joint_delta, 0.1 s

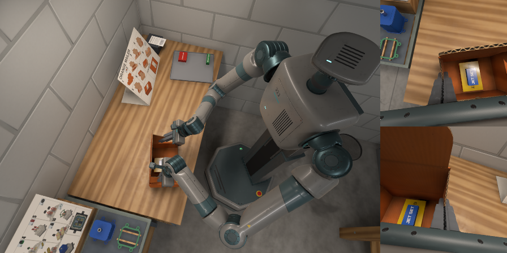R joints 14 20 -40 118 -12 -91 57, 591 -181 147, 66 -18 -73, -27 -96 0, 2. L joints 53 20 -70 96 41 -87 54, 648 33 166, 32 -8 -95, -23 -97 0, 2. Torso joints 926. Base. Camera 614 305 1329, -15 -40 -90, -96 28 4

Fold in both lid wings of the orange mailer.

R439496441466298596613501 L426544473597318572592501
